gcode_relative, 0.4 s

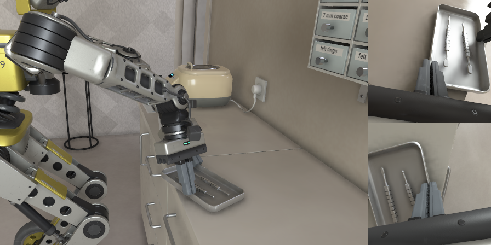R 391 -466 24, 15 -31 -94, -91 -41 -1, 3. L 448 -332 23, 33 -72 -61, -91 -41 0, 2. Camera 211 -1076 415, 24 91 -34, 97 -25 4

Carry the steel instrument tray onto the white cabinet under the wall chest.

T1 G91 G1 X0.0 Y0.0 Z0.0 A0.0 B0.0 C0.0 S0.0
T2 G91 G1 X0.7 Y0.5 Z-0.1 A-0.3 B-0.1 C0.0 S24.4
